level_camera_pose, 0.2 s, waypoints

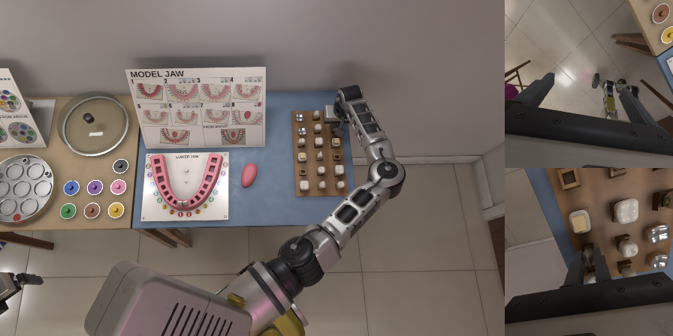R 275 1168 544, 0 100 0, -100 0 -1, 16. L -591 948 -10, 0 100 0, 79 0 61, 110. Base. Camera 1207, -1 95 32, 100 1 0
R569792386500600500400500499016 L352737248500600500579500561110 B500500500

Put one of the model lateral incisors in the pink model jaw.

R569790386500600500400500499000
